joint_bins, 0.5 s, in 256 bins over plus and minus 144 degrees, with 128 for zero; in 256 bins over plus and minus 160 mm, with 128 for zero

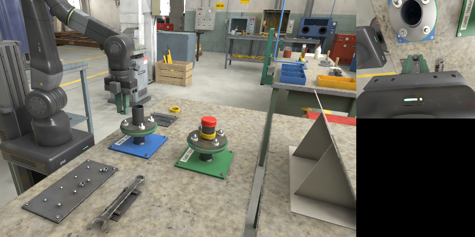R joints -15 12 103 0 65 -74, 412 28 193, 0 0 -100, 100 -1 0, 18. Torso joints 462. Base. Camera 910 -653 523, -35 85 -40, 92 39 3

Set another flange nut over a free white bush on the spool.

119 131 121 128 132 93 0 128 128 128 128
